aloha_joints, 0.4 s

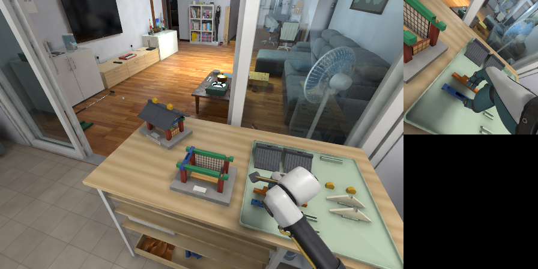R joints -3 34 128 9 -92 47, 397 -375 72, 0 0 -100, 85 -53 0, 28, tips 15 25 125, 24 69 125, 6 68 126, -10 40 66, -21 39 60. Torso joints 354. Base. Camera 91 -29 630, 77 -22 -60, -27 -96 1
[-0.057, 0.590, 2.235, 0.149, -1.605, 0.820, 0.30, 0.015, 0.025, 0.125, 0.024, 0.069, 0.125, 0.006, 0.068, 0.126, -0.010, 0.040, 0.066, -0.021, 0.039, 0.060, 0.354, 0.000, 0.000, 0.000]

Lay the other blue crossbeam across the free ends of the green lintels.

[-0.087, 0.526, 2.179, 0.080, -1.533, 0.794, 0.29, 0.015, 0.026, 0.125, 0.024, 0.068, 0.125, 0.006, 0.068, 0.126, -0.010, 0.040, 0.066, -0.021, 0.039, 0.059, 0.354, 0.000, 0.000, 0.000]
